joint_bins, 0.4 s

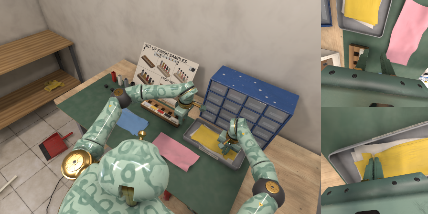R joints 104 18 -99 62 -115 103 15, 618 -138 35, 0 0 -100, 6 100 0, 2. L joints 112 22 -90 77 -123 116 105, 581 112 144, 8 0 -100, -100 2 -8, 32. Torso joints 273. Base. Camera -14 -140 884, 58 38 -72, 59 -80 5

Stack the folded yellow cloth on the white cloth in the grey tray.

129 123 125 115 130 128 106 0 128 128 128 128 128 128 128 75 128 128 128 128
